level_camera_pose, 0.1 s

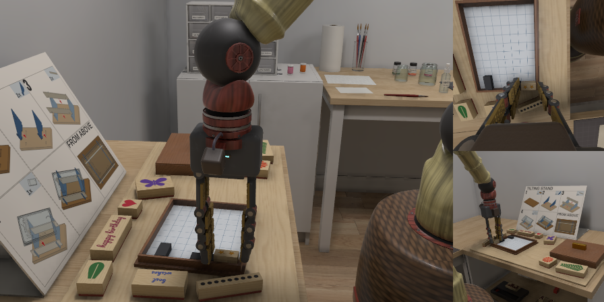R 4 367 574, 1 100 1, 99 -1 -16, 41. Camera 1216, 0 36 93, 100 -1 0
R501592393501600501599499484041

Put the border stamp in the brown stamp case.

R501589393500600501599500488041
